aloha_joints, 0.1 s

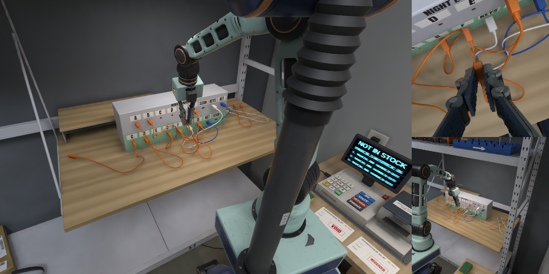R joints -28 8 -5 111 -9 49 24, 472 149 144, 25 -3 -97, 6 -100 5, 12. Torso joints 324. Camera -280 349 583, 78 -29 -56, -33 -94 4
[-0.488, 0.132, -0.092, 1.935, -0.154, 0.863, 0.421, 0.09, 0.324]

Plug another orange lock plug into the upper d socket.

[-0.457, 0.116, -0.071, 1.977, -0.080, 0.723, 0.244, 0.00, 0.324]
